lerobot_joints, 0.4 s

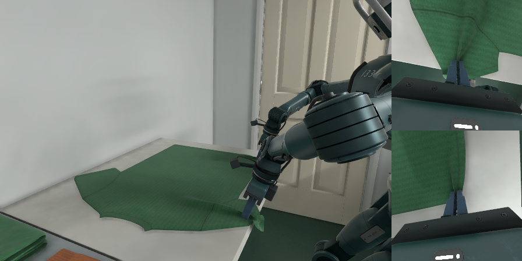R joints 77 51 -101 113 -124 67 -110, 462 -209 818, 32 0 -95, 1 -100 1, 4. L joints 89 66 -119 128 -130 61 -104, 386 264 818, 33 1 -95, 1 -100 0, 4. Torso joints 375. Base. Camera 215 914 1226, 44 -87 -24, -89 -45 -1
{"right_j1.pos": 77.2, "right_j2.pos": 51.5, "right_j3.pos": -100.6, "right_j4.pos": 112.8, "right_j5.pos": -124.5, "right_j6.pos": 67.2, "right_j7.pos": -110.2, "right_grip.pos": 4, "left_j1.pos": 89.0, "left_j2.pos": 66.1, "left_j3.pos": -119.3, "left_j4.pos": 128.4, "left_j5.pos": -130.5, "left_j6.pos": 61.1, "left_j7.pos": -103.9, "left_grip.pos": 4, "t1.pos": 375.5, "forward.pos": 0.0, "left.pos": 0.0, "turn_left.pos": 0.0}

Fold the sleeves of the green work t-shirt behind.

{"right_j1.pos": 78.2, "right_j2.pos": 52.5, "right_j3.pos": -100.1, "right_j4.pos": 114.9, "right_j5.pos": -120.3, "right_j6.pos": 69.8, "right_j7.pos": -110.9, "right_grip.pos": 0, "left_j1.pos": 90.8, "left_j2.pos": 68.4, "left_j3.pos": -119.0, "left_j4.pos": 130.6, "left_j5.pos": -125.5, "left_j6.pos": 63.4, "left_j7.pos": -106.8, "left_grip.pos": 6, "t1.pos": 375.7, "forward.pos": 0.0, "left.pos": 0.0, "turn_left.pos": 0.0}
